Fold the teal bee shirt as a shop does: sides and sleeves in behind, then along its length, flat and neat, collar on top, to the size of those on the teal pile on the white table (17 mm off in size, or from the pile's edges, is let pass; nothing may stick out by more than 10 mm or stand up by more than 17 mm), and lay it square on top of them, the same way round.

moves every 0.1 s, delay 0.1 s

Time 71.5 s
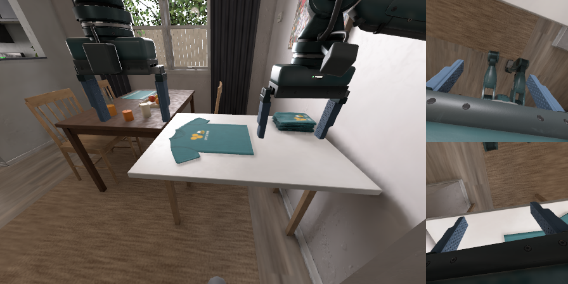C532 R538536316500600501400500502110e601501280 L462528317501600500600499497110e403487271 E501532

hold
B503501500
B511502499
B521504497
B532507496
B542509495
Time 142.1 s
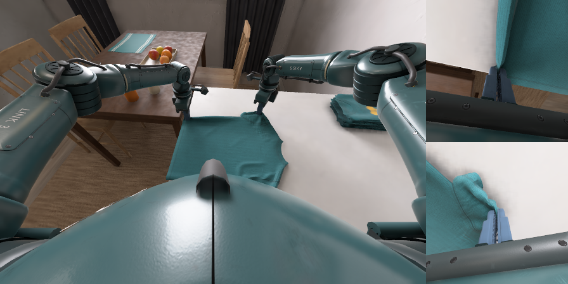C554 R551617378500600500553500585004e577535312 L471622372500600500491500400003e429543314 E500554

R501489498503494499500 L500495497502500500500
R501489497503494499500 L499496497502500500500
R502489496503493499500 L499496497502500500500
R501489495504493499500 L499496497502500500500
R500489493504493499500 L499496496502500500500
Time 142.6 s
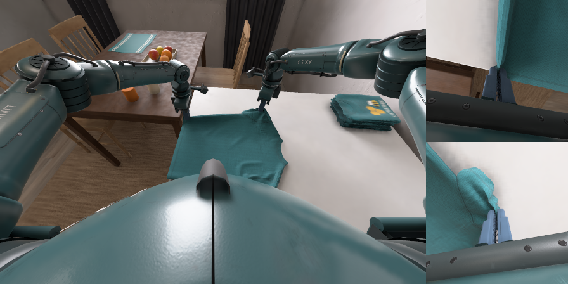C554 R552610376501600506540494591004e584528310 L470619371500600504491504401003e424540313 E500554

R500490492503493500500 L500496496503500500500
R500491492503494500500 L500496496
R499491492503494499500e511492494 L500497496502500500500
R499493493502495499500e510497495 L500498496
R500495495501497500500e509501496 L499499498501500500500
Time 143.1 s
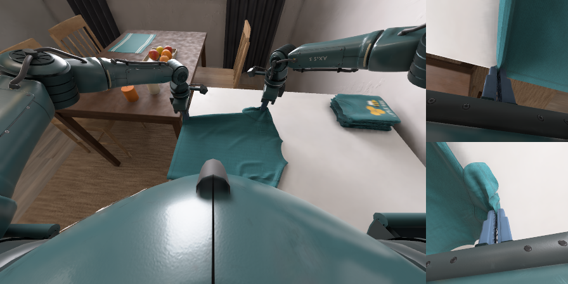C554 R552605372501599513528487595004e590523306 L470617368500600508490508401003e421538312 E500554

L499500499
hold
L500500500
hold
R500500500
R500500498501499499500 L500500499
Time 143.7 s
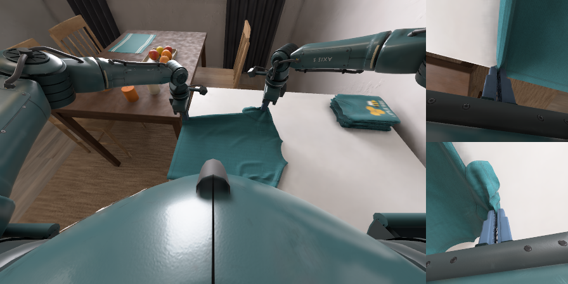C554 R552605371501599514527487595004e591524306 L470617368500600508491508401003e420537312 E500554

R499499495 L500499498501500500500
R499498492501498499500 L499499497502500499500
R499497489502497499500 L499498495502500499500e494494499
R498498487503497499500 L499498494503500500500
R498498486503497499500 L499498494503500500500
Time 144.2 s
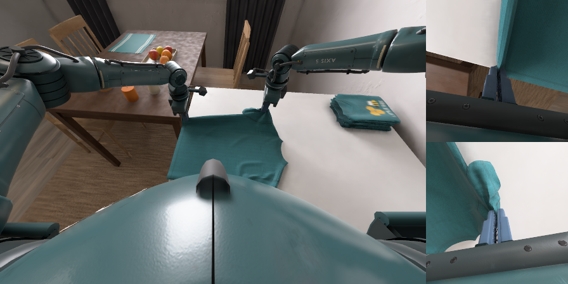C554 R551604367502599517523483596004e595521304 L470616366501599511491511401003e418535311 E500554

R498499485503496499500 L499499494503500500500
R498499485503496499500 L499499494503500500500
R498499485502496499500e513503492 L499499493503500499500
R498500485502497499500e514506492 L499500494503500499500
R499500486503497499500e510501493 L500500494503500500500
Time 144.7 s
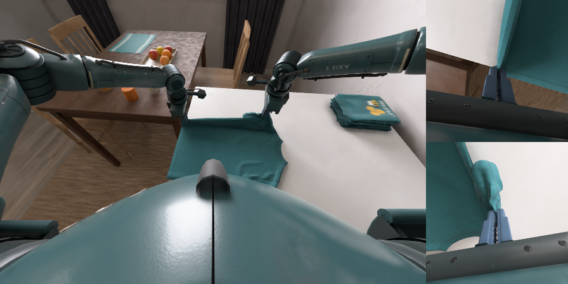C554 R550603360502598522517478596004e599520301 L469616363502599517491517402003e414534310 E500554

R498500486503497499500 L500500494503500500500
R498501486503498499500 L499500493504500500500
R499502486504498499500 L499501494504500500500
R499503485505498500500 L499501494505500499500
R498505485504499500500e512509493 L499501493505500499500
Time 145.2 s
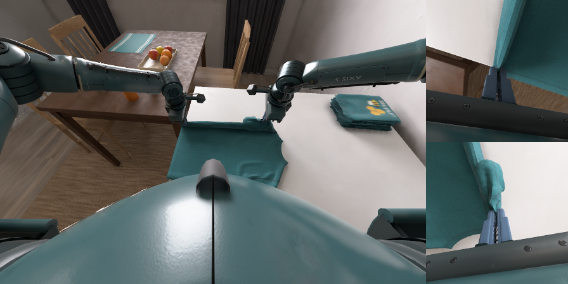C554 R549603351503595530511470595004e605519296 L469616360502597524491524403003e410532308 E500554

R498506486504500499500e510511495 L499502493504500500500
R499507486505499499500 L499503493504500500500
R499508486505499499500 L500503493505500499500e496498498
R499508487504499499500 L500502493505500499500e496497498
R499509488504499499500 L499503494505500500500
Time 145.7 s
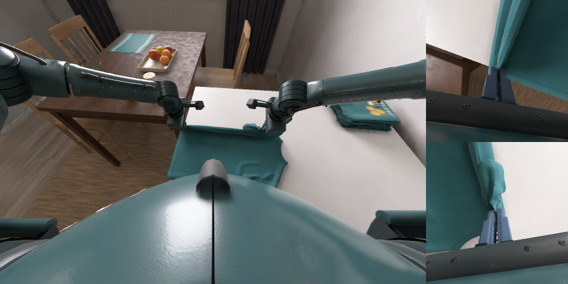C554 R549607344503593537510462592004e608523294 L469617356503595532491532406003e407531307 E500554

R499509488504499499500e504511498 L499503495505500500500
R499509489504500499500e506517497 L500504495504500500500
R499510490504500500500e505517497 L500503495505500499500
R499511491503500500500 L499504496505500499500
R499512491503500500500 L499504496505500500500
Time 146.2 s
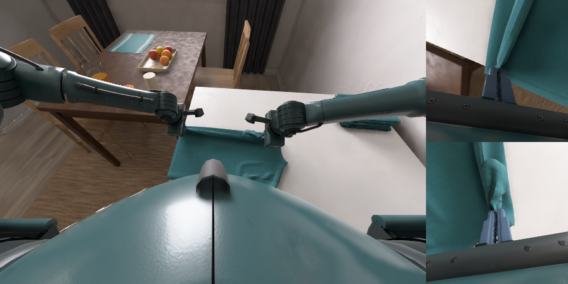C554 R548612338504589545509455589004e610530293 L468619353504591542492542410003e404533306 E500554

R499512492503500499500 L500504496505500500500
R500512492502500499500 L500504496504500499500
R500510494502500500500 L500503497503500499500
R500507496502500500500 L500502499503500500500
R500504498 L500502499
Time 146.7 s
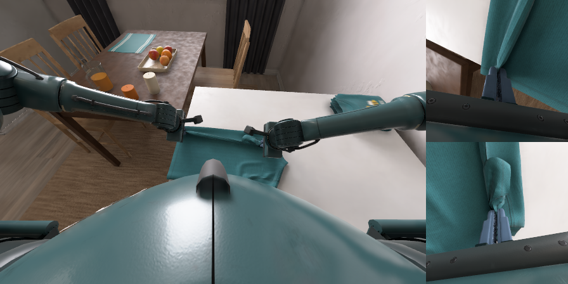C554 R548618334505587549508451587004e610535294 L468620351505587548492549413003e403535305 E500554

hold
L500500500
R500500500
hold
R500500500499500500500 L500500500
R500501500498500500500 L500501499498500500500
R500502500496500500500 L500501499496500500500
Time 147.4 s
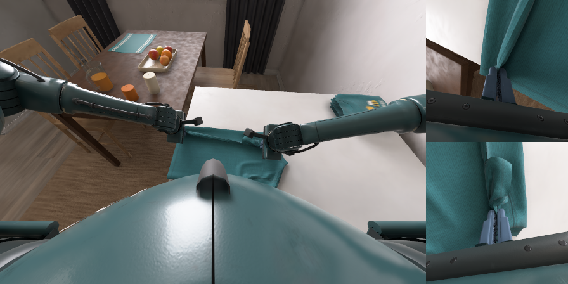C554 R548619333505587549509451587004e610535294 L468621351505587549492549413003e403536305 E500554

R500503500494500501500 L500501498494500501500
R500503499493500501500e501498500 L499502498492500501500e506493503
R501502499491500501500 L499502498491500501500
R501502499490500501506e496492503 L499501498491500501505e504496502
R500501499491500501500 L500501498491500501500
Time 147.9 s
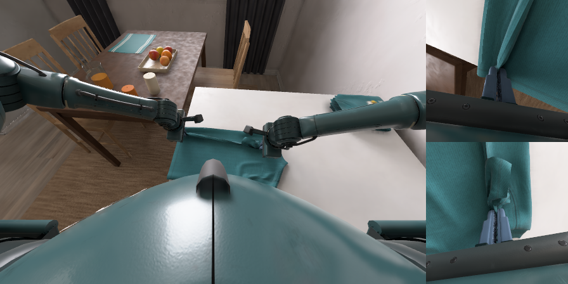C554 R548621333503593537509463592004e609534295 L468622350503593537491537408003e405533306 E500554

R500501499491500501516 L500501498491500501511
R500500500492500500500 L500500499492500501500
R499499500493500500509 L500499500493500501504
R499500500495500501500 L500499500495500500500
R500500500497500501500 L500500499497500500500
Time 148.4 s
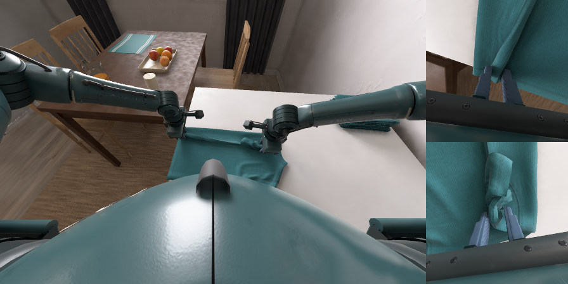C554 R547621333502597523509477597028e608532296 L468623349502597523491523403019e408534307 E500554

hold
L500500500499500500500
hold
hold
R500501501497500500503 L500501501498500501505
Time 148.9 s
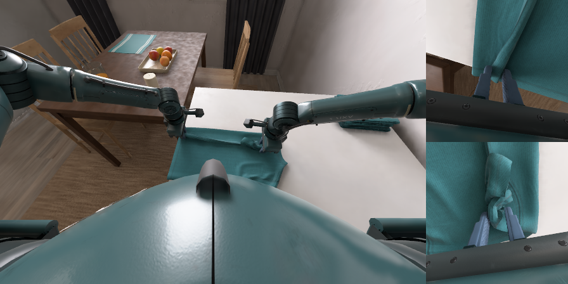C554 R547621333502598521509479597028e608532296 L468623349502598520491520403019e408534307 E500554

R500502501495500500505 L500502502495500501514e507499503
R499504501492500501500 L500503502492500501500
R499504501490500501500 L500502502491500501503
R499503499491500501500 L500502499491500501500
R498503496494500501500 L500502496493500500500
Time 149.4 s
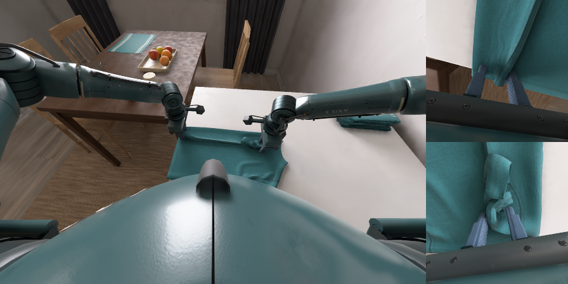C554 R547622333501600508509492599033e605533298 L468623350500600508490508401035e412534309 E500554

R498502491496500500500e497498502 L499501492496500500500
R498501487497500500500 L498501489498500500500
R497501485497500500500 L498500487498500501500
R497501485 L499500486497500501500e498495499
R497501485499500500500 L499500487
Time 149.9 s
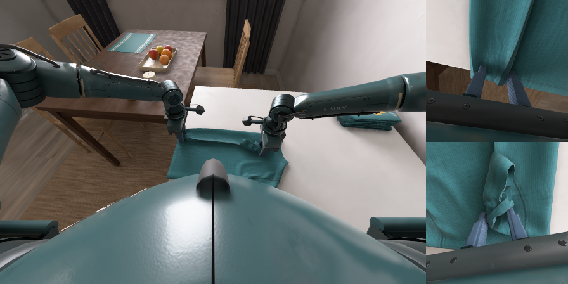C554 R546622327500600501509499600033e605531298 L468623345500600501490501400035e410534309 E500554

R497501486 L499500488
R498501487 L499501488
R498500487 L499500489
R498500487 L499500489
R498500487 L499500489
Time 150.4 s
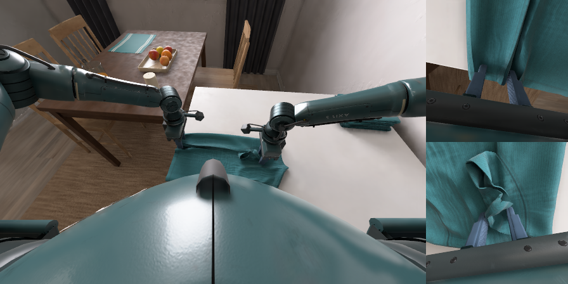C554 R545623321500600500509500600033e606532297 L467624339500600500490500400035e408533308 E500554

R497500487 L499500489
R497500488 L499499490
R498500489 L499497491
R498501489 L499494492500500500497
R497501489 L499491492500500500496
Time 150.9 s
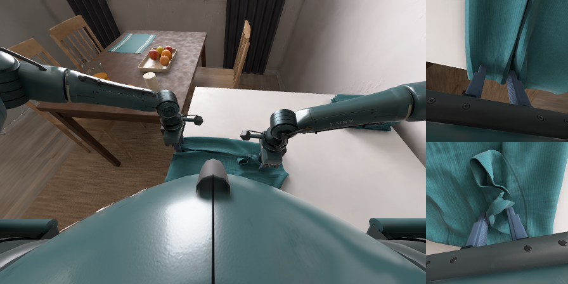C554 R543623314500600500509500600033e607532296 L467623333500600500490500400035e406533306 E500554

R497500489 L499489492
R498500490 L499488493500500500503e496490497
R499500492 L500488494
R499500494 L500490496
R499500495 L500493497
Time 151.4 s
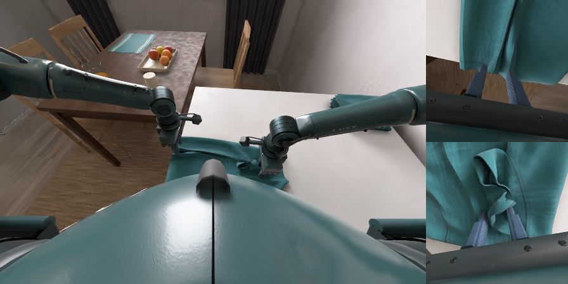C554 R542623309500600500509500600033e607533296 L466617329500600500490500400034e403528305 E500554

L500496499
hold
hold
hold
L501501503500500500497
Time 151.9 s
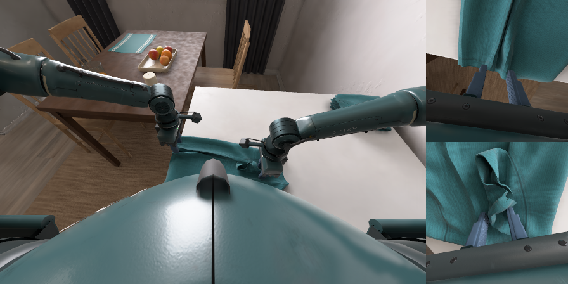C554 R542623307500600500509500600033e607533296 L466615328500600500490500400034e403527304 E500554

L502501507500500500492
L503501510
L504501513500500500493
L505503514
L504504514500500500494
